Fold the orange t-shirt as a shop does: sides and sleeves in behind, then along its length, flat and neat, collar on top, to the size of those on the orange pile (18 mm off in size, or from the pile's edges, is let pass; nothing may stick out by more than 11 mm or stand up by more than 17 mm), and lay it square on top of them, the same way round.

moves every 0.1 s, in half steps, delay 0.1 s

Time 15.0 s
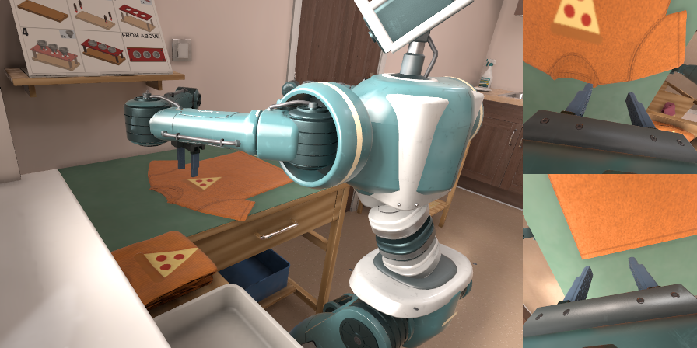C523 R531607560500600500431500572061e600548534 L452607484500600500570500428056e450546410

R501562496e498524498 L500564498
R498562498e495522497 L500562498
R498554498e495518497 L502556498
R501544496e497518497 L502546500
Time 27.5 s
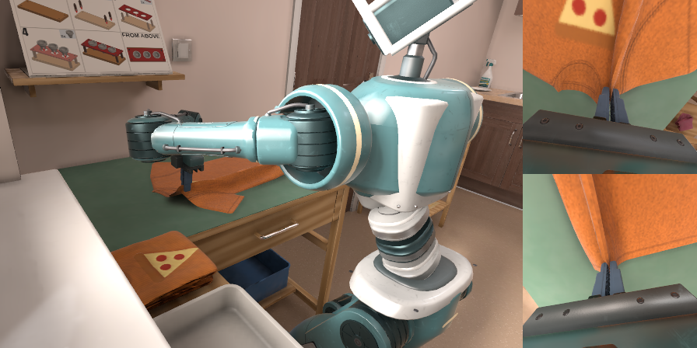C523 R528618562494600507431490572003e601554533 L450620486494600507569509428005e450553409

R495480505 L493478505
R497484505503500503500 L495486503502500502500
L498494502
hold
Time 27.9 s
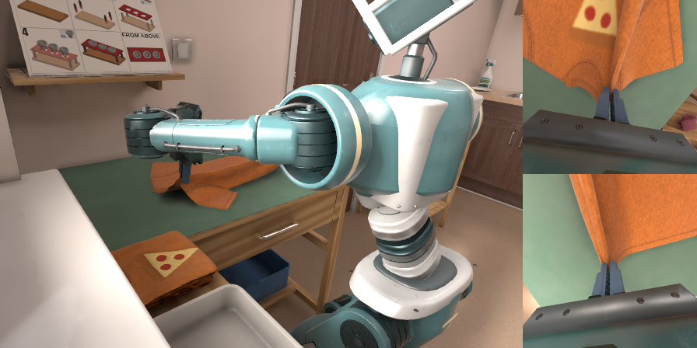C523 R527613564491599510431486571003e602552534 L448615487491599509569513429005e450552408

hold
hold
R500500500
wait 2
R498494502 L497494503502500500500
R495488505502500502500 L495486505503500503500
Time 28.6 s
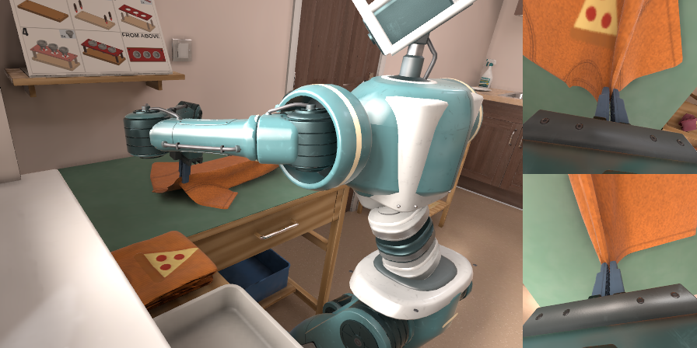C523 R527613564491599510431486571003e602552534 L448614488491599509569513429005e450551408

R492480509503500503500 L492478509503500505500
R492474510505500503500 L492472510503500505500
R487464514505498505500e496480501 L487464514505500505500
R484458517507498508500e498476502 L484460515507500506500
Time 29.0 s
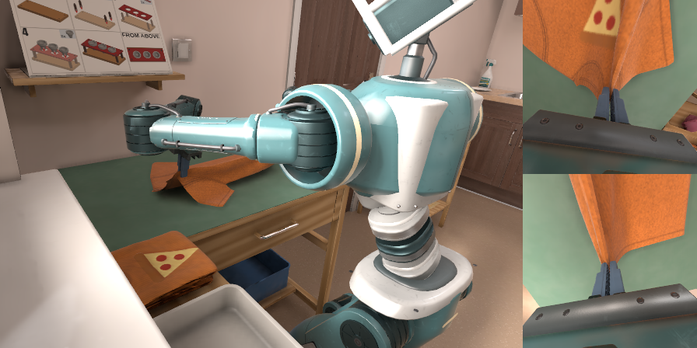C523 R525609566488599513432483571003e602550534 L446609490488599512568517429005e450550408

R484456517507500508500 L484456517507500506500
R484458517507500506500 L484458517507500508500
R482456517507500506500 L484456517507500508500e500476502
R484456517507500508500 L483456515509500508500
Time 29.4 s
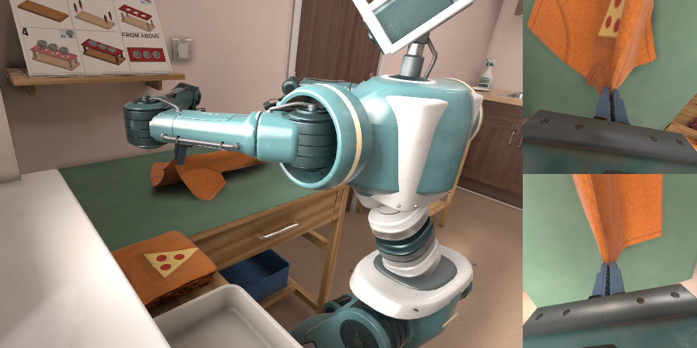C523 R521599569484597517432476569003e601546534 L443600493483597517567524430005e449546409

R484456517509500508500 L484456515507500508500
R484456519509500508500 L484456517507500506500
R482458517507500508500 L484456517507500506500
R484458517507500508500 L483458515507500508500
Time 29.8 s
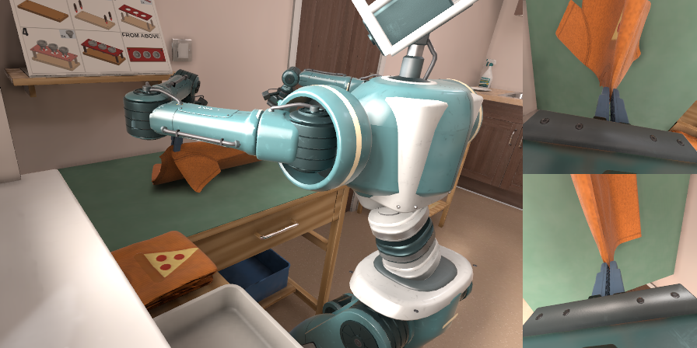C523 R518590573478595522434469568003e599543534 L439591497479595522566531432005e450542410

R486462516507500506500 L485462513507500508500
R489468514505500505500 L489468512505500505500
R492478509503500503500 L492478510503500503500
R494484507503500503500 L494484507503500503500
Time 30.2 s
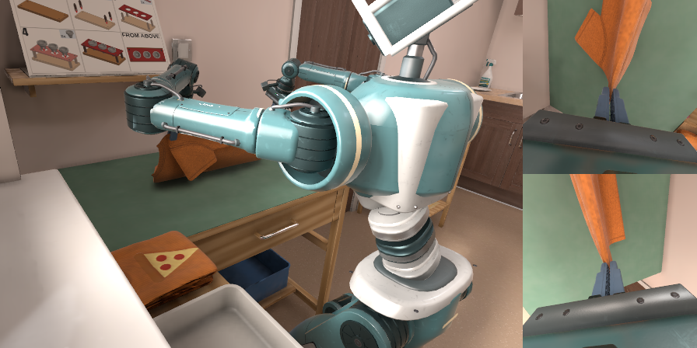C523 R515582576475593526435464567003e598540533 L436583499475593526565536433005e450540411

L497492503
hold
R498500500 L500500500
hold
